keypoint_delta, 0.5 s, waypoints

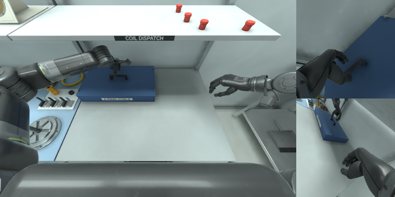R 336 402 301, -15 98 15, -69 -21 69, 12, tips 15 33 125, 21 60 126, 4 60 125, -12 61 122, -27 63 109. L -203 443 496, -15 99 6, -3 5 -100, 46, tips 15 -16 124, 24 -77 125, 6 -77 125, -10 -40 66, -21 -39 59. Base. Head 0 54. Camera 575, 0 83 55, 100 0 0

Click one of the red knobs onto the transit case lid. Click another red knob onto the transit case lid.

R500500500503501497496499504t500494501i501508501m500504501r500498499l500499500 L500496501500500499500500499t500501500i501500500m500500500r500500500l501500500 B500500500 E500500
